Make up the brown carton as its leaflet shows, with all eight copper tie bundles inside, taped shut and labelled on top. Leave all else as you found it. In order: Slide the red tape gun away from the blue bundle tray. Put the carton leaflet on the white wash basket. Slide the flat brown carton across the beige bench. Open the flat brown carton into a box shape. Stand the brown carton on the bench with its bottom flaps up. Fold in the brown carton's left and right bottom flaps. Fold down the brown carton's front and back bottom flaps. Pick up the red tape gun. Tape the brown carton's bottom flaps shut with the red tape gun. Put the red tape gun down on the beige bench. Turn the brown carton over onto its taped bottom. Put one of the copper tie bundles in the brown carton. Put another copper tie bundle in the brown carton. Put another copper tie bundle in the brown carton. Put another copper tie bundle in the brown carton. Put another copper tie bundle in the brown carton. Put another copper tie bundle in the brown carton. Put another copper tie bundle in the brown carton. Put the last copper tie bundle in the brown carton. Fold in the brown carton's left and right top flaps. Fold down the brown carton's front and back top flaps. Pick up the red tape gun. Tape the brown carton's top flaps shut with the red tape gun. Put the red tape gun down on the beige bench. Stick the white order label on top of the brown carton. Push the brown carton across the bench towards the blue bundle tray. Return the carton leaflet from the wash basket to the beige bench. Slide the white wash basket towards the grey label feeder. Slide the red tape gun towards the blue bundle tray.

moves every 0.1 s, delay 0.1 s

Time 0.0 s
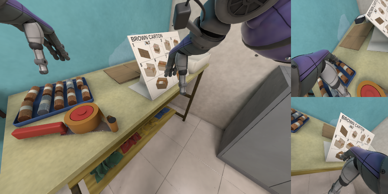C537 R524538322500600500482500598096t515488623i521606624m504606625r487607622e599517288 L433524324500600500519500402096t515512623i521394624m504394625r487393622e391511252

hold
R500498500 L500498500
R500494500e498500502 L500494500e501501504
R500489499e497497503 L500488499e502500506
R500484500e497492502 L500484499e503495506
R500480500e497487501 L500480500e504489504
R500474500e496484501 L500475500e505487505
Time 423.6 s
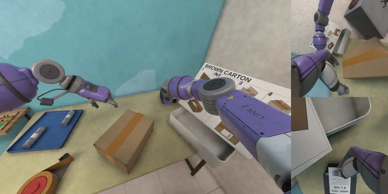C537 R553618402544539581481592466000t515540625i517553626m506544574r490540566e557547312 L455576334501593536400501500050t515498624i515409625m506456574r490460566e387534260

Rt501511496i502488496m500500497r500500497
Rm500500497r500500497
Rt501512496m500500497r500500497
R501501501500500500500m500500497r500500497
hold
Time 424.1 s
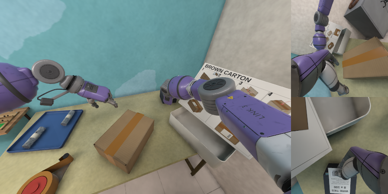C537 R553618403544539581481592466000t515539624i517550625m506544569r490541561e557546312 L455577334501593536400501500050t515498624i515409625m506456574r490460566e387534260

Rt501511496m500500497r500501497
R501499501
R500494500i502491496m500500497r500501498
R500488499
R499484497t501512496m500501498r500501499
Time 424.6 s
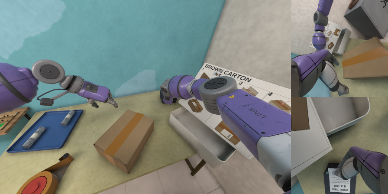C537 R553616403544539581481592466000t515540624i517550625m506544565r490542557e557546312 L455577334501593536400501500050t515498624i515409625m506456574r490460566e387534260

R498480495
R497477494
R497476494
R496474493
R496472492
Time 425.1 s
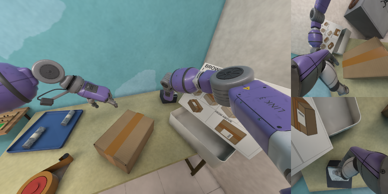C537 R552607400544539581481592466000t515540624i518551625m506545563r490543556e563538312 L455577334501593536400501500050t515498624i515409625m506456574r490460566e387534260

R497481494
hold
R500500500500500500500
hold
hold
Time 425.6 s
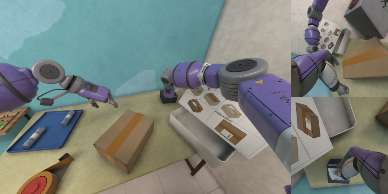C537 R551599398544539581481592466000t515540624i518551625m506545563r490543556e566532311 L455577334501593536400501500050t515498624i515409625m506456574r490460566e387534260

R493487489496487498500 L507504496502510503500t500496500i500504500
R486474478492474496500 L515509493504520506500t500494500i500506500
R483465471491467495500e534468485 L520511491505526508500t500494500i500506500
R484468471491467495500e529473485 L519511491504526508500t500495500i500506500
R483469472492467495500e527478484 L518511492504525508500t500495500i500506500
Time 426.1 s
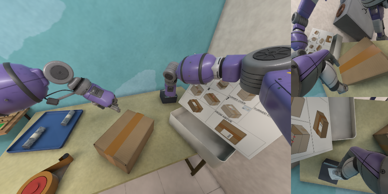C537 R544589390517545588500589454000t515540624i518551625m506545563r490543556e575524308 L460580331504591540404492527042t515492624i515415625m506456574r490460566e390535264

R482472472493466496500e524483485 L517512492504525508500t500495500i500505500
R481473472495466496500 L517511492505525508500t500496500i500505500
R481476471496466496500 L517511491505525508500t500496500i500505500
R480478471497466496500 L516509490505526508500t500496500i500505500
R479482471498466496500 L514508490504526508500t500496500i500505500e515496514
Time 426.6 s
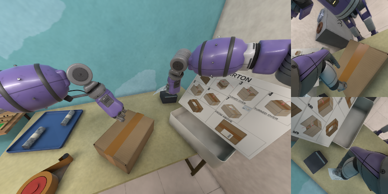C537 R533576375470554579535583456000t515540624i518551625m506545563r490543556e587515300 L470585327510589545427476564031t515486624i515423625m506456574r490460566e397537272

R477485470500465497500 L512506489504526509500t500496500i500505500
R476488470501465497500t502511496i501490497m500500499 L510503488505525508500t500496500i500505500
R474493469502465497500 L507502486505525508500t500496500i500505500
R473497469503466497500 L504500486504525508500t500496500i500505500
R471500467505466497500e505499496 L502499485504526509500t500496500i500505500
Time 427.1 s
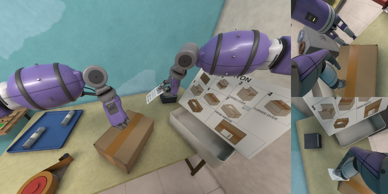C537 R521570360437556553557580483000t515540624i517551625m506545563r490543556e594514295 L475588321517587546462463585022t515480624i515430625m506457574r490460566e403536278

R470504466506466497500 L502498484504526508500t500496500i500505500e506491505
R468508465507466498500 L502498484505525508500t500496500i500505500e506490505
R467511465507467498500 L502497485505525508500t500496500i500505500e507490504
R466516464508466497500 L502499485504526508500t500496500i500505500e507493505
R465516464510467498500 L502496486504525508500t500496500i501505500
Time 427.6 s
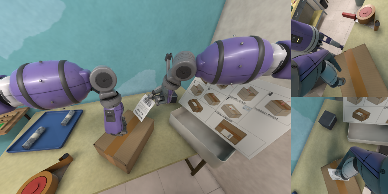C537 R502573339418557511557576532000t515540624i517550625m506545563r490543556e594515295 L476587312526587542514453587012t515474624i516438626m506457574r490460566e406532280

R465520463510468498500 L502499484504525508500t500496500i501505500
R466517464510469498500 L502497485505524508500t500495500i501505500
R477512476507480499500 L501499491503515505500t500496500i500505500
R491505491503492500500 L501500497t500495500i500505500
Lt499495500i500505500
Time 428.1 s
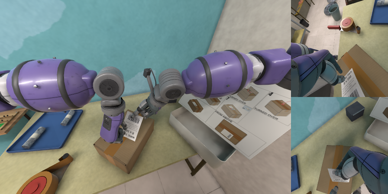C537 R488581322422560482536567565000t515540624i517550625m506545563r490543556e588517300 L477585306530587538549451573002t515468624i516445626m506457574r490460566e409528282

L501500500500500500500t499495500
Lt500495500
Lt500495500
R498504500500499500500 Lt500494500
R494512499500497500500 Lt500497499i500502500
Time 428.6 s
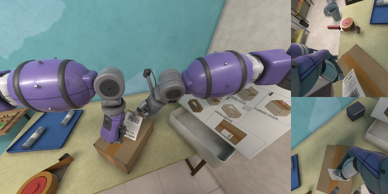C537 R488581322422560481536567565000t515540624i517550625m506545563r490543556e588518300 L477585306530587538549451572000t515462625i517450625m506457574r490460566e410528282

R491519498500495500500t503512496i501492497e490506507 Lt501496498i501503499m500500499r500500499
R491521498500495500500 L500501501t501495498i501505498m500500497r500500498
R493518499499496500500 L501503502r500500497
R496515501498497500500 L503508504m500500497r500500497
R499511503498498501500 L505510508m500500497r500500497
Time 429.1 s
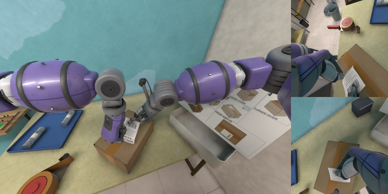C537 R484589322424560476531567567000t516539624i517551625m506545563r490543556e583521304 L478586307530587538549451573000t515461624i517449625m506456572r490460564e410529282

R502508505497500502500 L506512510r500499498
R503507505497500502500 L507514510
R503507506496500502500 L506515509t501496499m500500499
R503510506495500502500 L505515507i501504499
R503512508494500502500 L503515504
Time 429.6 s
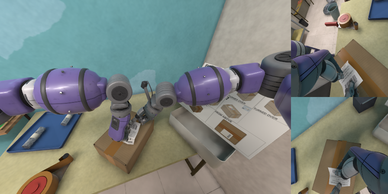C537 R485594324422556471528572563000t516540624i517550625m506545563r490543556e584525304 L481593311530587538549452573000t515461624i517449625m506456569r490459561e413532285

R503515509493500503500 L501516502500500500500
R503517509493500504500 L500517501t500497498e502506501
R504517507493500503500 L500518500
R503515506494500503500 L500516500
R502511504495500502500 L500514500
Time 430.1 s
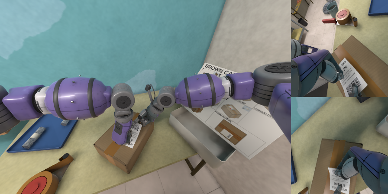C537 R486602328420548464524581554000t516540624i517550625m506545563r490543556e584532304 L481602312530587538549452573000t515461624i517450625m506456568r490459561e415536286

R501506502 L500511500
L500510500
L500509500i500503499
L500507500
hold
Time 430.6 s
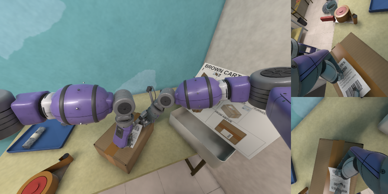C537 R487604328419546463523583552000t516540624i517550625m506545563r490543556e584535304 L481607312530587538549452573000t515461624i517450625m506456568r490459561e415540286

hold
hold
Rt500506498i500496499
Rt499500500i500501500 Lt500496499
Rt500499500 Li501500500
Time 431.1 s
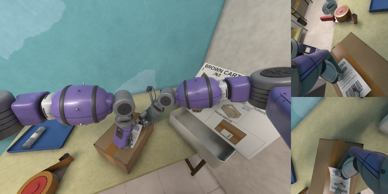C537 R487604328419546463523583552000t516540624i517551625m506545563r490543556e584535304 L481608312530587538549451573000t515462624i517452625m506456568r490459561e415540286

Rt500498500i500502501
Rt501498500
Rt500498499i499504501
Rt500492500i498514501m500499504r500499503
Rt499493500i498517500m500499506r500499505
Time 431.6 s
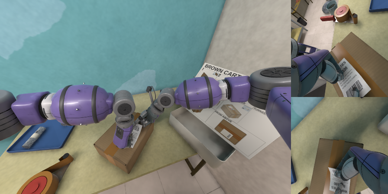C537 R487604328419546463523583552000t516536624i517552626m506545563r490543556e584535304 L481608312530587538549451573000t514462624i518451625m506456568r490459561e415540286

Rt499496500i498516498m500500506r500499505
Rt499501500i498508497m500500503
Ri499503498m500500502r500499505 Lt501497499
Ri500500499m500500502 Li500499500
R502500504i500498500m500500503r500499503
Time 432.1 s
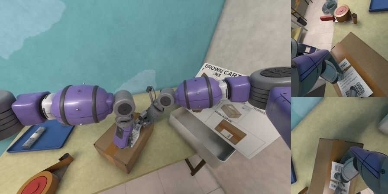C537 R487604328419546463523583552009t515532624i515568624m506544569r490541564e584535304 L481608312530587538549451573000t515463624i518452625m506456568r490459561e415540286

R504499508i500497501m500500503r500500502
R506498511i500496501m500500504
R508496514i500495500
R509493514i500495500
R511487516i500496500r500500499
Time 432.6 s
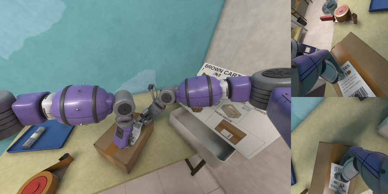C537 R489603332419546463523583552007t515532624i515564625m507543574r490541567e585535304 L481608312530587538549451573000t515463624i518451624m506456568r490459561e415540286

R515478516i500497500e508490496
R519468518e511486493 Lt500497498
R523462518i500500501e513486491
R527453520i500501500e515485489 L500501500
R523463514499500500500e511488492
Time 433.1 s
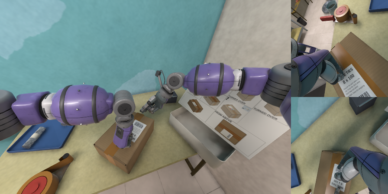C537 R497591340419546463523582552005t515532624i515561625m506544574r490541566e590530301 L481608312530587538549451572000t515462623i518451625m506456568r490459561e415540286

R512479508
R502495502
hold
hold
L500496500
L502491502
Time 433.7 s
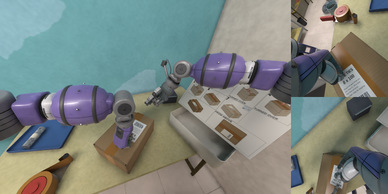C537 R503580344419545463523583551005t515532624i516561625m506544575r490541566e593527299 L481608312530587538549451573000t514463623i518452624m506456568r490459561e415540286

L508491515
L514496526t502485495i502513494
L512504522t500503501i499496501m500500506r500501505
L505510508
L500509501t500504501
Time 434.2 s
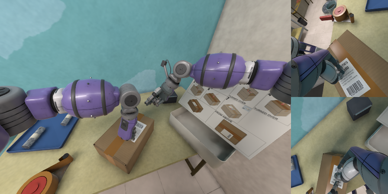C537 R503580344419545463523583551005t515532624i516561625m506544575r490541566e592527299 L485606319530588538549452573000t515460622i523452625m506457570r490459562e421540288

Lt500501501i498499500
L500497499i498495501e500494500
L502492502t500499500
L509491515t500497500i499496501
L515496527
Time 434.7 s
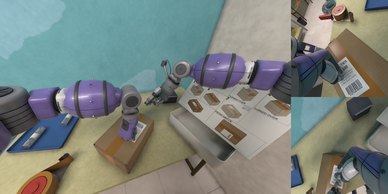C537 R503581344419545463523583551005t515532624i516561625m506544575r490541566e592527299 L486606320530587538549452573000t514463624i517446626m506456574r490460566e422539289

L513504523
L505510510t501497500
L499509501
L499504499t500497500i499499500
L499498500t501496499i500502499m500500499r500500499
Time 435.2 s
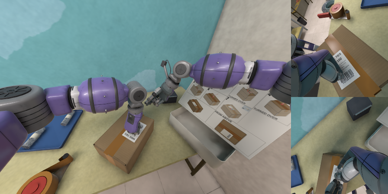C537 R503581344419545463523583551005t515532624i516561625m506544575r490541566e592527299 L490607328530587538549452573000t515460624i517448625m506456574r490460566e428540292

L500493500m500500497r500500497
L500493500
Lm500500497r500500497
Lm500500497r500499498
Lr500499498
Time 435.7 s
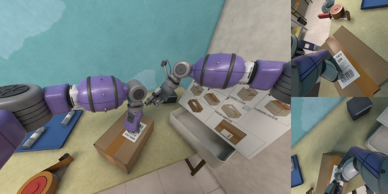C537 R503581344419545463523583551005t515532624i516561625m506544575r490541566e592527299 L490605328530587538549452573000t515459624i517447625m506456571r490460563e428540292

L500500503m500500498
L503499513
L506499522
L505505518
L502511508
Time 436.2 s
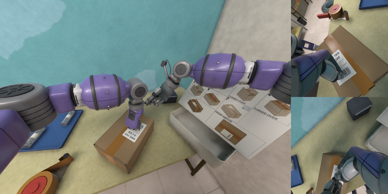C537 R503581344419545463523583551005t515532624i516561625m506544575r490541566e593527299 L490605331530587538549452573000t515459624i517447625m506456568r490459561e431540293

L500510501
hold
hold
hold
R516509504494511502500t500502500i500499500 L504489497502495501500t500497498
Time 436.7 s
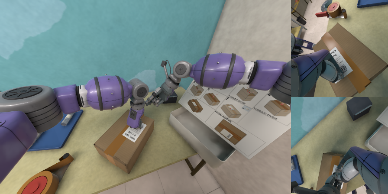C537 R503581344419545463523583551005t515532624i516561625m506544575r490541566e592527299 L491608334530587538549451573000t515461624i517450624m506456568r490459561e433542293

R530518506488522503500t500505500i500497500 L508478494504489501500e501484502
R535524501484528504500 L515477489507481502500t500497499
R525523493484528504500t500504500i500497500 L519487485509476502500
R515523486484528504500t500504500i500496500 L521498483510472502500
R509521482484528503500t500504500 L521504482511470503500t500498501i500500501m500500506r500501505
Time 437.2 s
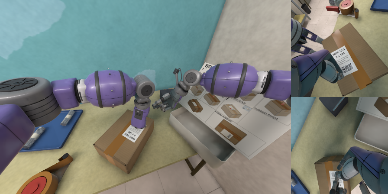C537 R514588345408536485532592524000t515537624i516558625m506544575r490541566e601531292 L496600330517584551532446578000t515460624i517448624m506456568r490459561e434536293

R507523478483529503500t500504500i501496500 L520507478511468503500
R506522476484528504500t500504500i501496500e513500486 L516507474512467503500t500498499i500501499m500500504
R504522476484528504500i501496500 L510507469512467503500t502482493i503517493m500500499r500500499e519499502
R503520477484528504500t500503499i500498499 L504507465512467503500t504469485i506529485m500500497r500500497e517499502
R503520477484528503500t501508498i501494498m500500498r500500499e508507490 L498506462512468503500t503477490i504522490m500500497e513509500
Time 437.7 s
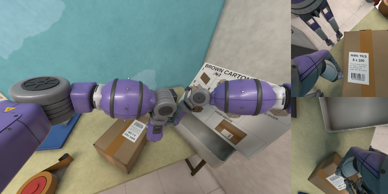C537 R517599335408531523527595483000t515541625i517554626m506544575r490541566e608532285 L503603319480571567493431572000t514459624i517448625m506456573r490460565e445537295

R504521478485526503500t500506498i500496498m500500497r500500497e508512491 L494509459511468503500t503487495i503513495m500500497r500500497e509530499
R502512486490517503500m500500497 L493507458512467502500t502497498i501504498m500500497r500500497e508543496
R501506494495507501500m500500497r500500497 L492508458512467502500t502499499i500501500m500500497r500500497e510543494
Ri501495499m500500497r500501498 L492506459512467503500i498501499m500500497r500499497e513532493
Rr500501498 L493506462511470503500t501498499r500499499
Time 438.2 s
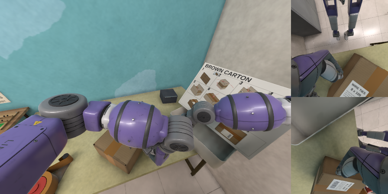C537 R519607328418533547512590457000t515543624i516554625m506544571r490541563e611535281 L499605298440556557463417542000t514459624i518448625m506456568r490460560e450550294

Rt501504499i501496499m500500498 L496505476507481502500i500502499m500500499
R500500500 L498503489503491501500m500500501r500500501
hold
Rt500504498
R499503500 L500502501m500500501r500500501
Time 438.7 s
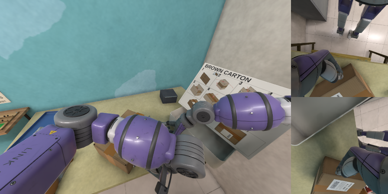C537 R519607328419534547512589457000t515543625i517554626m507544568r490542561e611535282 L496607287424548543457412521000t514459623i518448625m506456567r490459560e454557293

R498514502 L499514502
R497527504500499500500 L497527503t501497499e495525492
R496535505 L496535504500499500500e492538486
R494533505500499500500t500504499 L495533504e491538484
R491524506 L492524505e490522490
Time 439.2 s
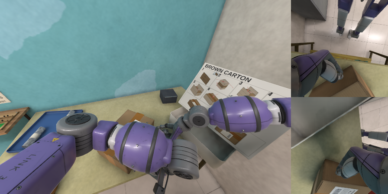C537 R518616329418534546512589457000t515542624i517554626m507544568r490542561e607538286 L496616288423548542457412521000t514459623i518448625m506456568r490459560e452565289

R488515507 L489515507500500500500e488503498
R485507508501500500500 L484506510e485487505
R482502510502500500500 L479502512502499499500i500503499e481478508
R480501510503500500500 L473501513503498499500e476477508
R477499511504501500500t501505498i501495498 L469500516504498499500e471481504
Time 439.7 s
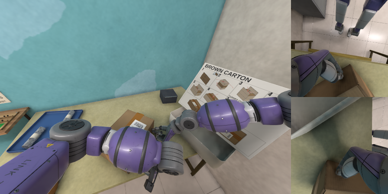C537 R511624333418533546512590458000t515543624i517554626m507544568r490542561e600542293 L489623292423548542456412520000t514459623i518448625m506456568r490459560e446566289

R477500511505501500500t501503498i501496498m500500499r500500499 L466500518504498499500t502486494i503515493
R477500512505501500500t500502499i500497499 L466500519505497499500t504473487i506528485m500500499r500500499
R478500512505501500500i500497499 L467501520505497499500t505468481i504532479m500499498r500499498
R479500512505501499500m500500501 L468501521505498499500t505481489i501521487m500500497r500499497
R479500513506502499500m500500501r500500501 L468499522505498499500t506494497i503507497m500500497
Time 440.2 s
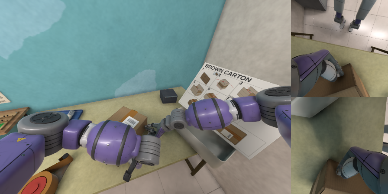C537 R500623339418529550512593465000t515544623i517555626m507544567r490542560e592546299 L474623300422546542454412511000t510447618i519459621m506456567r490459559e431559288

R479500514506502499500t501501499 L469499522505498498500t505502501i501497502m500500497r499499497
R480500514505501500500 L469500523505497498500t504509504i500489505m500500497
R480500514505501500500 L469500525505497498500t504508504i501489505m500499498
R480501515505501499500 L470500525505498499500m500500501r500500501
R480501515505502499500e480507508 L471500526505498498500i501492504m500501503r500501503
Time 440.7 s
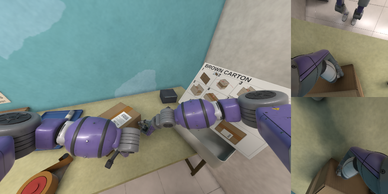C537 R491623345419525554512596473000t515543623i517555625m507544568r490542561e584551302 L460623310422545543451413502000t509451619i519457621m506455563r489457556e417555284

R481500516505502499500 L472500526505498498500t505495498i503506497m500501504r501501504
R482500516505502499500 L472500528505498498500t506482491i504519488r500501502
R482500517505501498500 L473500528505498498500t507477487i503524484m500499499r500500499
R482500517506501498500 L473499529505498498500i502519488m500499498r500499498
R483500518506502498500t500498501i500499501m500500506r500499505 L474499529505498498500t508482490i505518488m500500498r500499498
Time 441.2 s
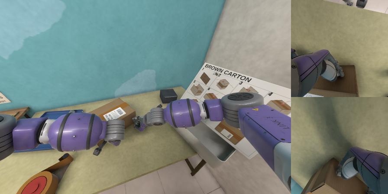C537 R481623353422522558514597482000t514543623i517554625m507544568r490542561e574555306 L445623324421544544448415493000t510444617i519462619m506455566r490458559e408552279

R484500518505502498500 L475498529505498498500t509482490m500500498r500499498
R484500518505502498500r500499504 L477498529505498497500
R484499519505502498500t501500499i501495498 L477498530505498497500i504514490
R485500518505502498500t502505498i502490497m500500498r500500498e479501504 L478498530505498497500t509483492i503514490
R487499515505501498500t501505498i501492497m500500497r500500497 L480498527505498498500
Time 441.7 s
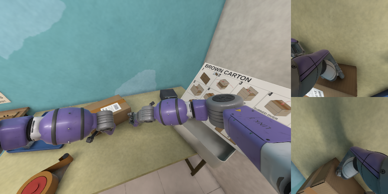C537 R472623363424519562517598491000t514541624i517553626m507544574r490540566e564558308 L433623338422544544445418484000t510442615i520466617m506453565r490457556e404551276

R495498504t501502500i500497499m500500497r500500497 L490497512t509484492
R503498493502501499500m500500497r500500497 L500497497502499499500i503515489
R505498491501501500500t501502499m500500497 L504498492501500499500t509483490
Rr500501498
R500500499 Li504514490
